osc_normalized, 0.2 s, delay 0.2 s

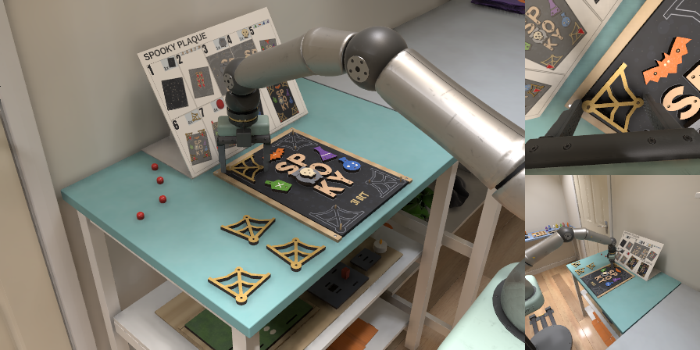R 728 -54 822, 1 0 -100, -72 -70 0, 87. Base. Camera -39 721 1537, 56 -61 -56, -74 -67 -1

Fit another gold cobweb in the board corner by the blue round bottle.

[-0.001, 0.001, 0.016, -0.005, -0.001, 0.000, -0.78, 0.000, 0.000, 0.000]
